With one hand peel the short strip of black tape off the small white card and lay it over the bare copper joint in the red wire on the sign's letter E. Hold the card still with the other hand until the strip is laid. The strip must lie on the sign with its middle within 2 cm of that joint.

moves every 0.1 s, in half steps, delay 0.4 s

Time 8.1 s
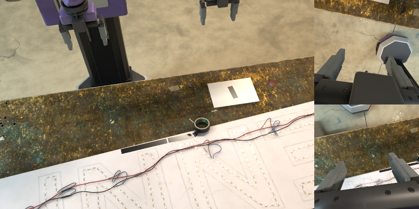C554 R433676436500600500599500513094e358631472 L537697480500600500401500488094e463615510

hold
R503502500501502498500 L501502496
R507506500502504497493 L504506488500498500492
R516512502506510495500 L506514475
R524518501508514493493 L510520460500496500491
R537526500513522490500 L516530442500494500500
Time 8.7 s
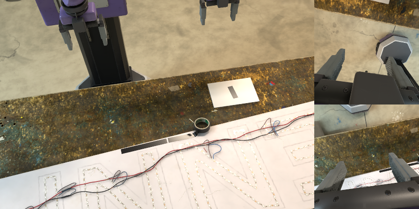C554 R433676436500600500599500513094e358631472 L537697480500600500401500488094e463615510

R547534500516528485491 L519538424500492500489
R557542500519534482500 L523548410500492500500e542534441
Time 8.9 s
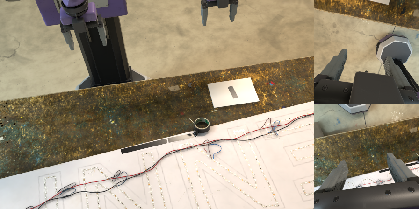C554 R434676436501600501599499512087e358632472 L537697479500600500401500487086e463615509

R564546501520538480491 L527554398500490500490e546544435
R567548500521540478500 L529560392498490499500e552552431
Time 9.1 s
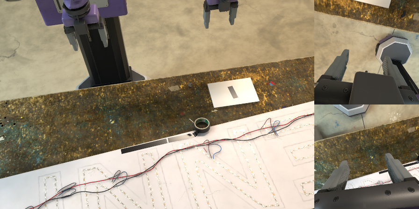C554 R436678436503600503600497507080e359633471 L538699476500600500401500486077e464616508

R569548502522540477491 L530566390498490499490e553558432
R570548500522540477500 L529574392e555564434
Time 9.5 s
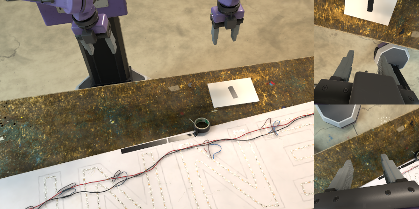C554 R443684436512599510599489491062e362639467 L541705464500600501402500482056e471621499

R571548498522542477493 L522582411497496500495e548576449
R570544500522540477500 L518574426
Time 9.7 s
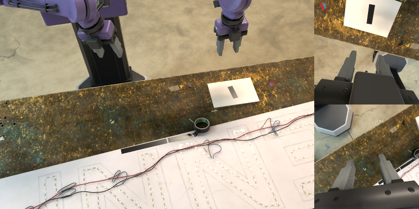C554 R450688436521597516596483476053e363643464 L544712453500600501402500479046e475625494

R566542499521540478495 L516566439
R558538499520534480500 L512552454
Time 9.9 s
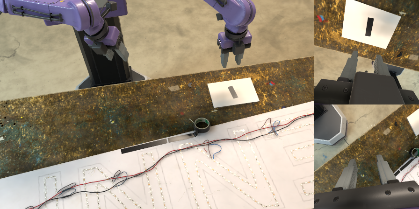C554 R454691436527595518593480468044e364647462 L545716446500600501403500478039e480631488

R550532497516530482500 L510538467
R538526499512524487500 L506524479
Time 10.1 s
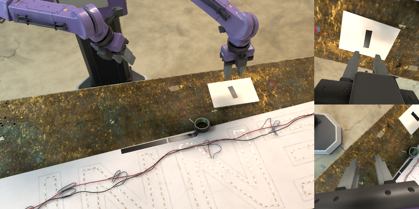C554 R462696436536591521585477454037e365651460 L548724437500600501403500476034e484637484

R528518499508518489500 L503512490498500499497
R517512500
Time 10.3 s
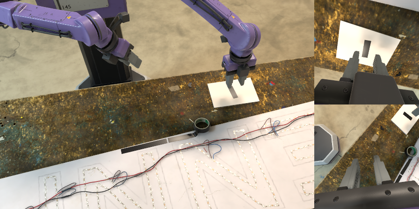C554 R467699436544587522579475443032e366655459 L549730433499600500403500476034e487642481

R510506500504506495497
R503502500501502498497
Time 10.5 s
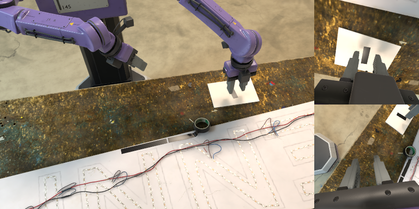C554 R471702436549584522573474436032e367659458 L550733430499600500403500476034e489646479

hold
hold
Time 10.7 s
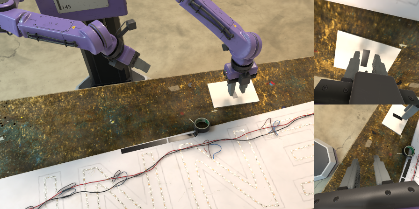C554 R473704436552582522569474432032e367661457 L550734429500600500403500476031e490647479

hold
hold
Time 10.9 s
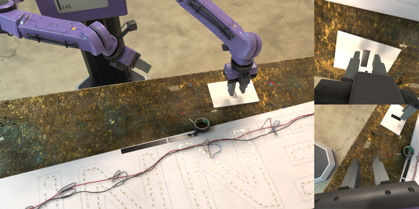C554 R474704436554582522567474431029e367661457 L550734429500600500403500476031e490647479

R504504501501504498500 L501506496
R513508500504506495500 L503512490
R524516501508512493500 L505522484
R536522499510518490500 L506528482
R547532500514524488500 L506530485
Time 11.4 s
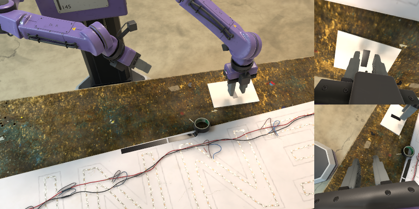C554 R474704436554582522567474431029e367662457 L550734429500600500403500476031e490647479

R557540498518530483500 L504528488
R565544496520536480500 L502526494
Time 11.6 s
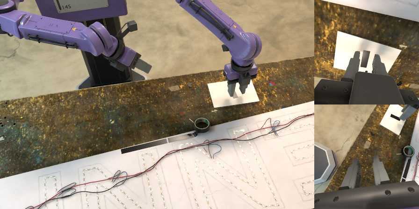C554 R474705436555581521566474430029e367662457 L550734429500600500403500476031e490648479

R571548496521540478500 L498522496
R575550496522542477500 L492514497
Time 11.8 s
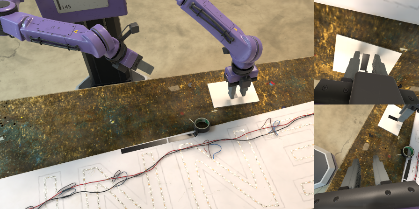C554 R477706436557579521563474426029e368664457 L551736427500600500403500476031e491650478

R575552496522542477500 L483508492
R578554496522542477500e537548510 L468508486
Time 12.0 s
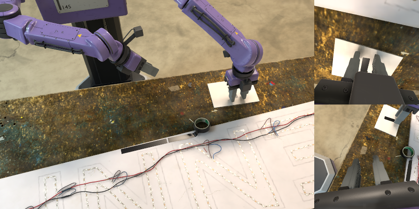C554 R481709436562576520556476421029e369667456 L551739426500600500403500476031e492652477

R578554493522542477500 L454508481
R576552492522542477500 L436508479
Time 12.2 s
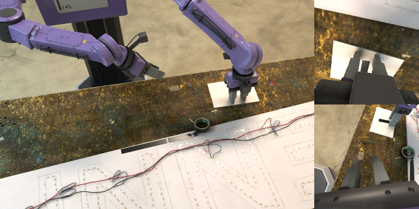C554 R487713435568571518546478414029e371671456 L551741426500600500403500476031e493653477

R573552492522542477500 L423508480e444490491
R568548493521540478500 L420508483
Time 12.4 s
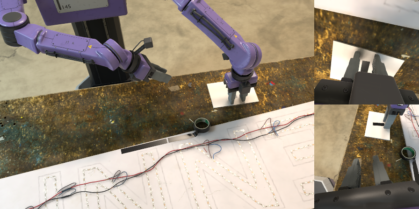C554 R492717435574566514535481408029e374676457 L550741425500600500403500476031e492653477

R560544493519536482500 L425508486
R549544494514528485500 L442508491
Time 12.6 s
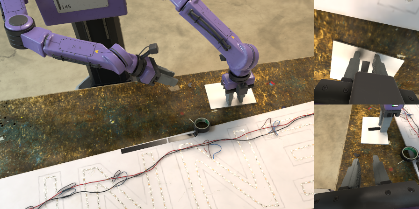C554 R499721435579561509523485404029e377679458 L547741424500600500403500476031e490653476

R536546495510520490500 L456508495
R524544495505512494500 L474508498
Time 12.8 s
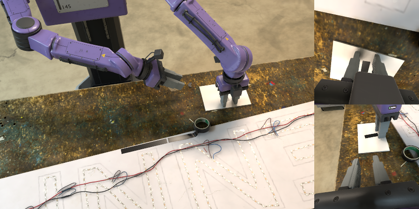C554 R505725434583555504512490401029e380683459 L542741423500600500403500476031e487651476

R512540497
R507536498 L494506498
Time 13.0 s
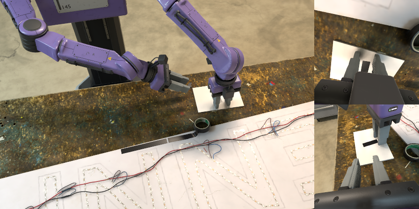C554 R508728434585552500503494400029e384687461 L537741422500600500403500476031e482650475

R503530500 L496504499
R501520498
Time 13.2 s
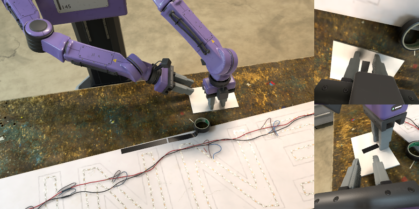C554 R513732434587548495495499400029e387690464 L532741421500600499403500476031e479649475

hold
hold
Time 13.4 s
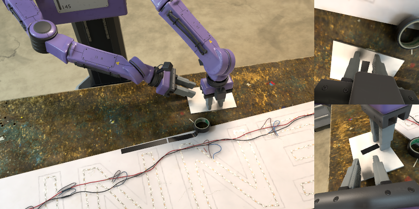C554 R514736433588547493492500400029e389692465 L531741421500600500403500476031e478649475

hold
hold
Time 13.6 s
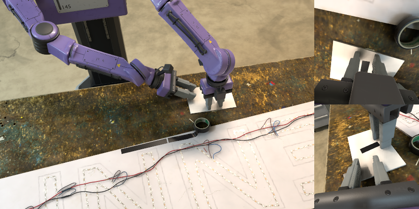C554 R515738434588547493492500400029e389694466 L530741421500600500403500476031e478649475

L501504498502500501469
hold
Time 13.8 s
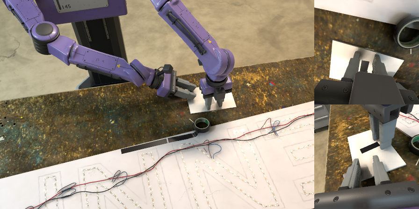C554 R515738434589546493492500400029e389695466 L530741421500600500403500476031e478649475

hold
hold
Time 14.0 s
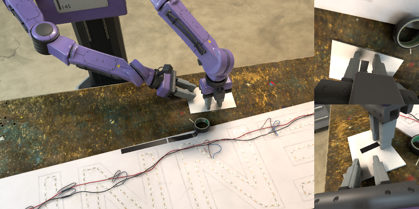C554 R515738434589546493492500400029e389695466 L530741421500600499403500476031e478649475

hold
hold
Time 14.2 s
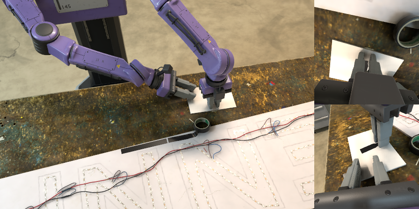C554 R515738434589545493492500400029e389695466 L530741421500600500403500476002e478649475

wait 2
L501500498
L500492503
L498480509
L499468514
L497460518
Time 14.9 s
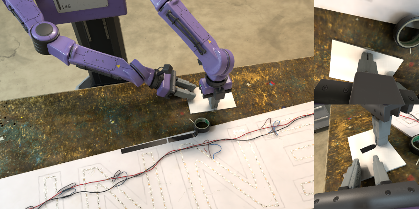C554 R515738434589545493492500400029e389695466 L530741421500600500403500476001e478649475

L498458519
L497456518e480470517
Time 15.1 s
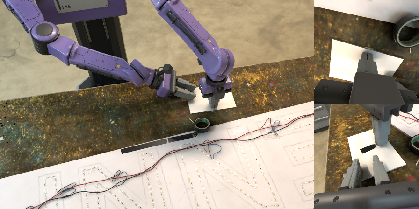C554 R515738434589545493492500400029e389695466 L530740421500600500403500476001e478649476

L498456519500498500500
L504460508496498499500
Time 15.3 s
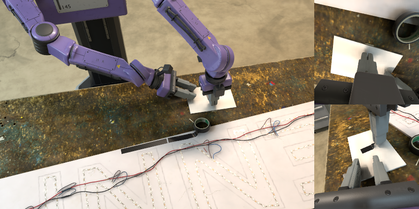C554 R515738434589545493492500400029e389695466 L529737423500600500403500476001e477647476

L512470494490498497500
L525480474482496494500
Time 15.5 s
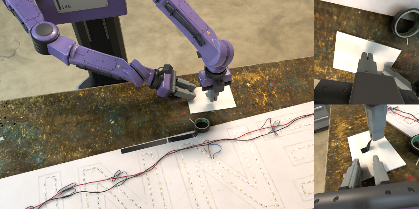C554 R515738434589545493492500400029e389695466 L529734424500600500403500476001e476644478

L538488453474494491500
L548492436466494489500
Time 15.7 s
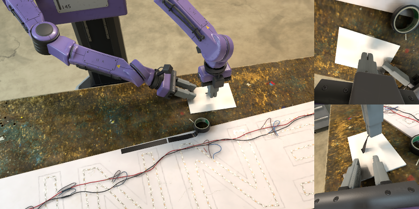C554 R515738434589545493492500400029e389695466 L529730426500600500403500476001e475642479

L556494422458492486500
L561492416454492485500e524508495
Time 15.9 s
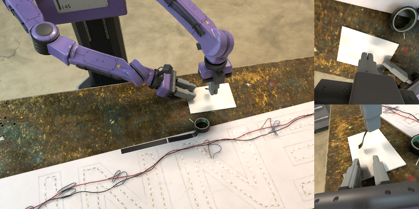C554 R515738434589545493492500400029e389695466 L530727425501600496403500475001e474640480

L564490411452490484500
L566490412452490484500
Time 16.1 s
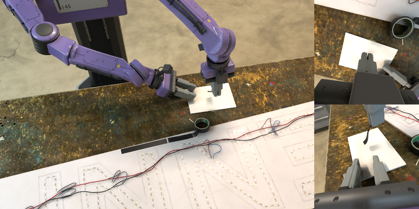C554 R515738434589545493492500400029e389695466 L532726422504599489404501474001e475639481

L564490415452492484500
L558490423456492485500
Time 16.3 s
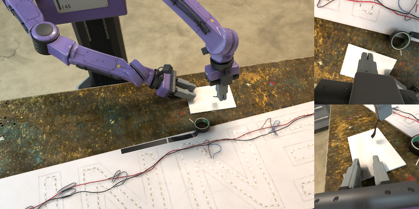C554 R515738434589545493492500400029e389695466 L537726416507597478404501472001e477639481

L552490434462492487500
L541494448470494490500
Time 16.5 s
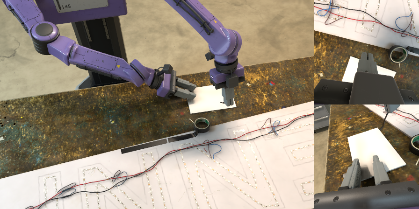C554 R515738434589545492492500400029e389695466 L540725411511594469405501470001e479640480

L532496461478496493500
L519500474485498496500
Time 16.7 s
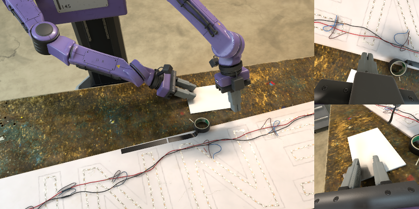C554 R515738434589545492492500400029e389695466 L546724402516588455406501467001e482641480

L512500484492498497500
hold
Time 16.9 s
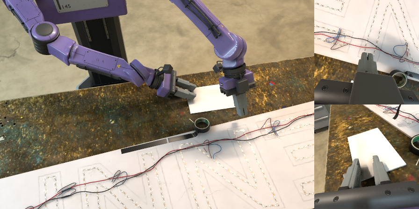C554 R515738434589545492492500400029e389695466 L550723397520582447406501465001e485642480

hold
hold
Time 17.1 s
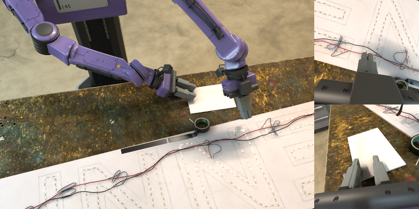C554 R515738434589545493492500400029e389695466 L552722394522578442407500464001e487643480

L501504498
hold
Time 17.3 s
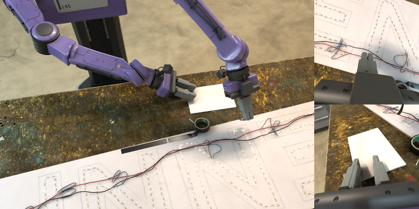C554 R515738434589545492492500400029e389695466 L553722393523577441407500464001e488643480

hold
hold
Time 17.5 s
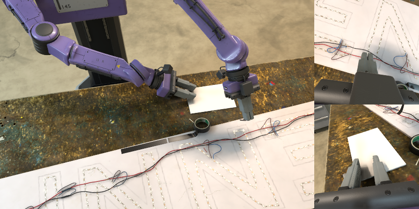C554 R515738434589545493492500400029e389695466 L553722393524577440407500464001e488644480

hold
hold
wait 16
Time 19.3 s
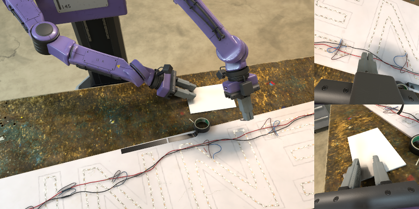C554 R515738434589545493492500400029e389695466 L553722393524577440407500464001e488644480

hold
L511504498
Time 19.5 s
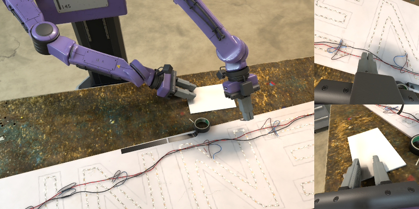C554 R515738434589545493492500400029e389695466 L553722393524577440407500464001e488644480

L523504500
L536506502e521514498
L548506503e528520499
L555508504e533524500
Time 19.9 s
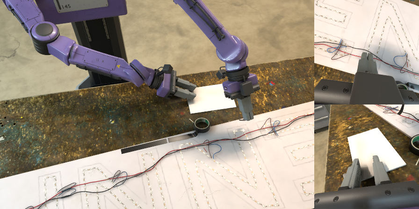C554 R515738434589545493492500400029e389695466 L553722393524577440407500464001e488644480

L556508505e537524500
L549512504e533522500
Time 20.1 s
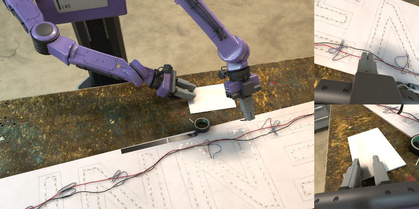C554 R515738434589545493492500400029e389695466 L555722393524577440407500464001e489644480

L536518502e526520499
L522524497e520520497
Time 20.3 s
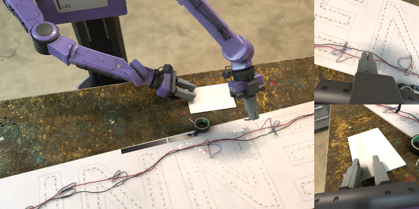C554 R515738434589545493492500400029e389695466 L558722394523577440407500464001e491645480

L512528494e512520497
L505530486e509524492
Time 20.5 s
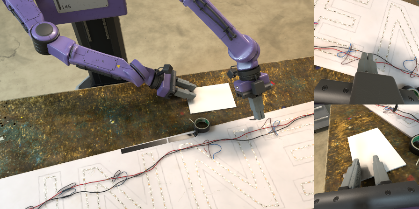C554 R515738434589545493492500400029e389695466 L563723394524577440407500464001e494647480

L504530481e506530489
L504530475e507534488
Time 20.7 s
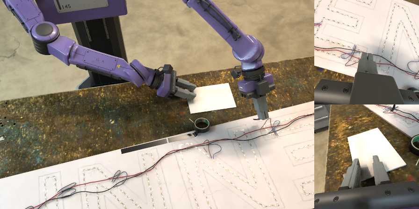C554 R515738434589545493492500400029e389695466 L566724395523577441407500464001e496649480

L504532475e507538488
L504530475e507536490
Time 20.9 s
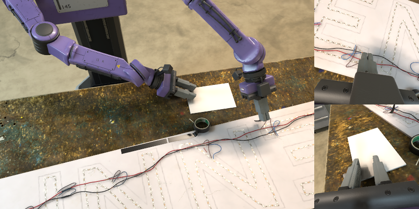C554 R515738434589545493492500400029e389695466 L566726394523577441407500464001e498651480

L502528477e509534492
L501526478e506532492
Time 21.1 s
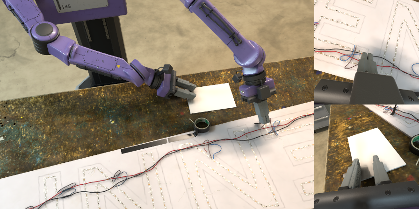C554 R515738434589545492492500400029e389695466 L566728393523577441407500464001e498653479

L502528481e506532492
L503526482e504530495
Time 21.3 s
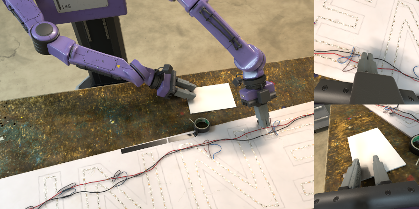C554 R515738434589545493492500400029e389695466 L567731391524577441407500464001e499656478

L502524484e505528494
L502518487e505522496
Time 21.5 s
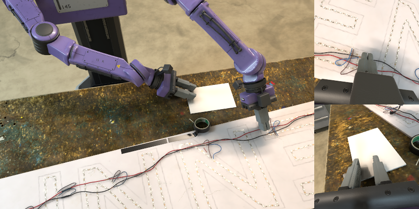C554 R515738434589545493492500400029e389695466 L567732389524577441407500464001e499659477

L502510491499500502513e502510501
hold
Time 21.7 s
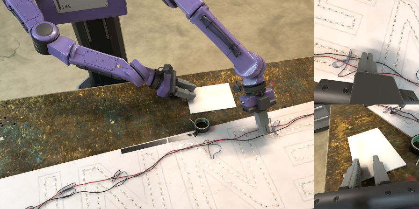C554 R515738434589545493492500400029e389695466 L567734388524577441407500464001e500661477

hold
L501504498500500500500
